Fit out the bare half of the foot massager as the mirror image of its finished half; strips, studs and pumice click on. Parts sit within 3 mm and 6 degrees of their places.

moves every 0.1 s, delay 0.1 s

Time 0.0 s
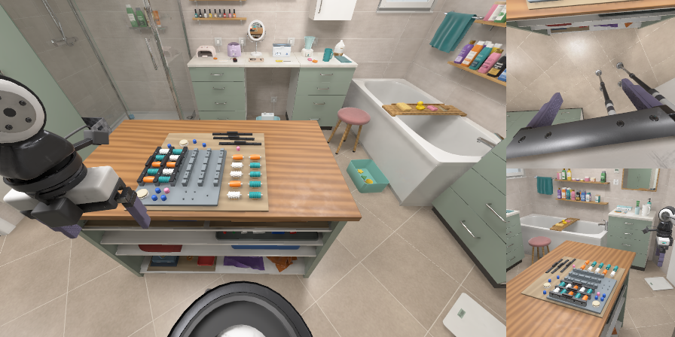C545 R435581293500600500599500515110e423548207

hold
B504502500
B514506500
B528513500
B541519500
B551524500
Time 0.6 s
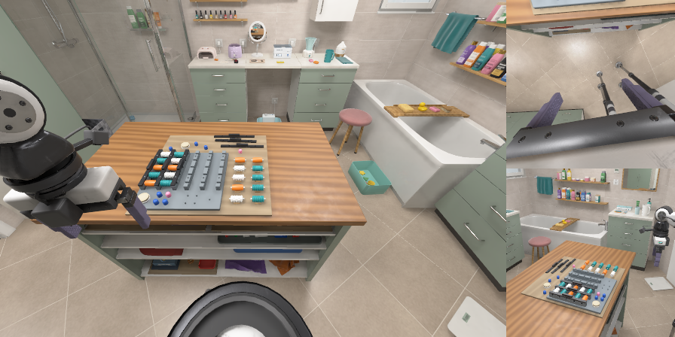C544 R435581293499600500599501515110e422548207

B557527500
B558527500
B555525500
B547522500
B536517500
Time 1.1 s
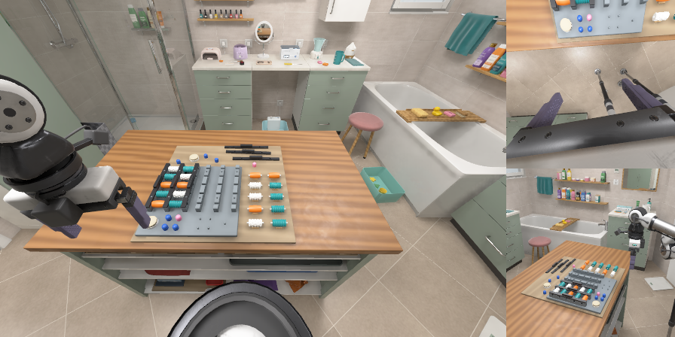C545 R435581293500600500599500515110e423548206

B522511500
hold
hold
hold
hold
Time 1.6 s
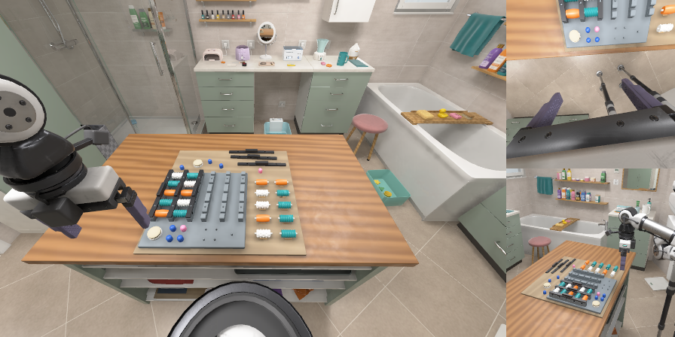C545 R435581293500600500599500515110e422548207

hold
hold
hold
R508502502500497500460
R518505506500493500460
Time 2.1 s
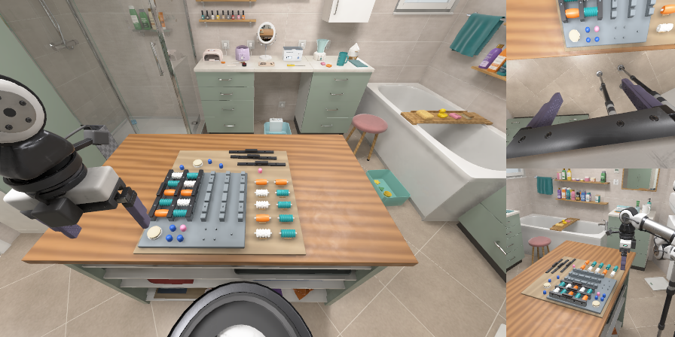C545 R436581293500600500599500516110e423548207

R534508511500488500460e497491514
R545511514500483500460e492493524
R552513516500481500460e487496534
R553513517500480500463e485496541
R554514517500480500500e488492546
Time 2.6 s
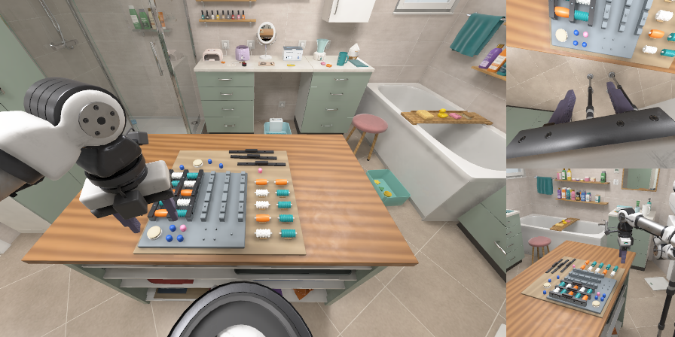C545 R457586300499600500590501543044e419544220

R554515517500479499500e489493553
R554516516500479499500e489499561
R554516517500480499500e490504570
R553517517500480500500e496506576
R553518517500479500500e501508579
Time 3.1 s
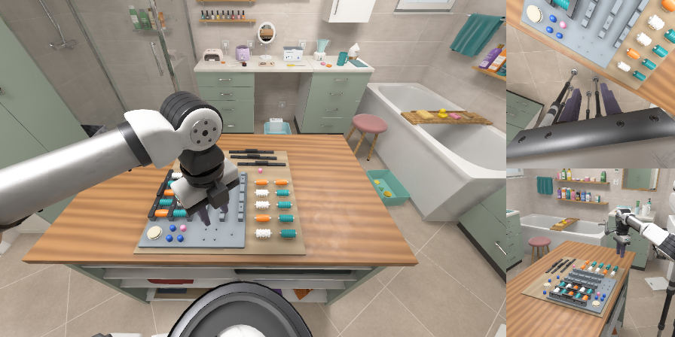C545 R481593307499600499573501569036e415542244

R552520516501479499500e509512579
R551522516501479499500e516512577
R550525516500480500500e522512574
R549527516500479500500e528507567
R546531515501479499500e530511559
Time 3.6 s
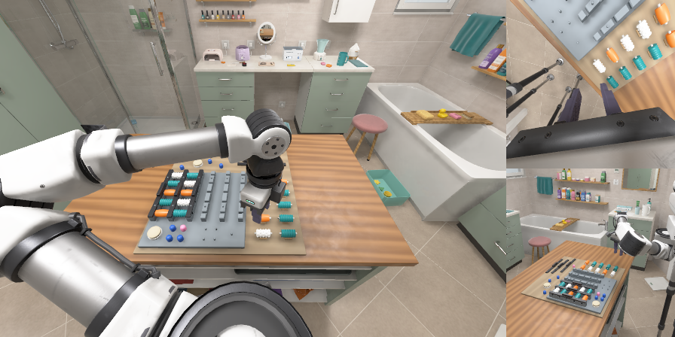C545 R510606316499600499541501591036e424547290

R542534514501480499500e530515553
R535538511501481499500e528514543
R527539509500483500500e525509533
R517537506500485500500e517509522
R510533504501487500500
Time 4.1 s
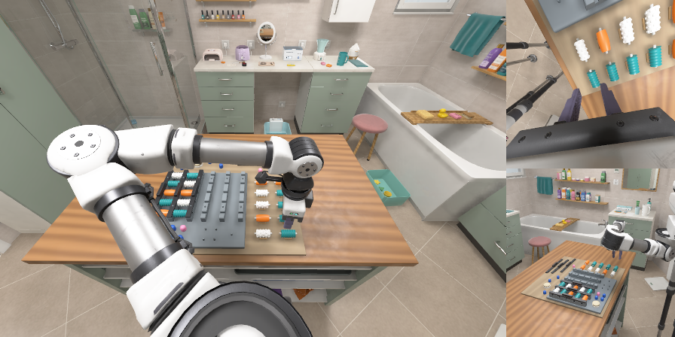C545 R526625321499600499511501599036e437553310

R504527502501491499500
R502522501501494499500
R500515500500497500500
R500509500
hold
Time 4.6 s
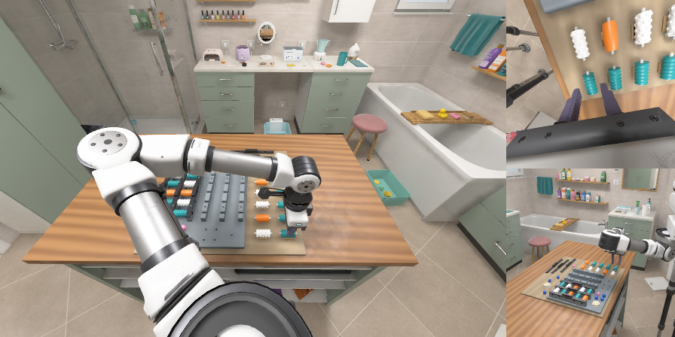C545 R527635321500600500501500600036e439556313

hold
R500500500
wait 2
R501509499
R503518499
R503521499
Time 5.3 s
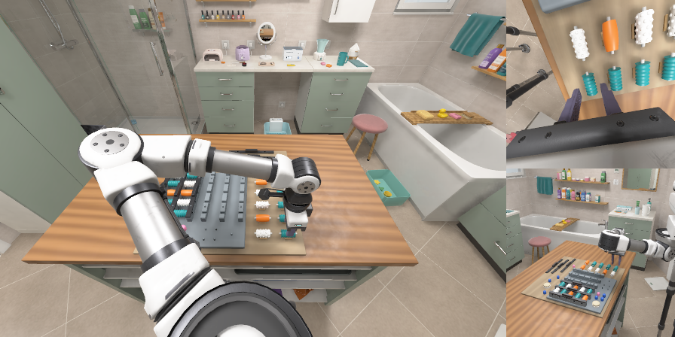C545 R528637321500600500501500600036e440558315

R501518500
R500513500
R500509500
hold
hold
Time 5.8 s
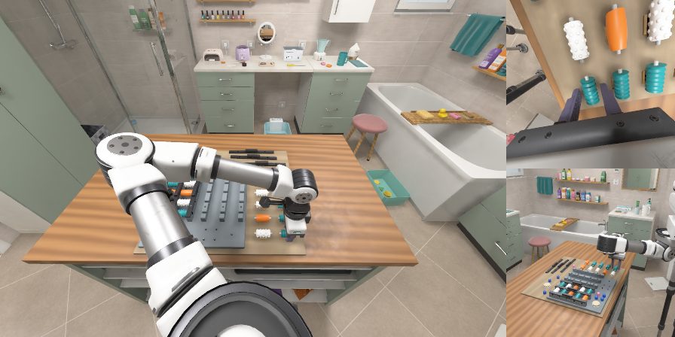C545 R528644321500600500501500600036e441561317

hold
R500500500500500500464
hold
hold
hold
hold
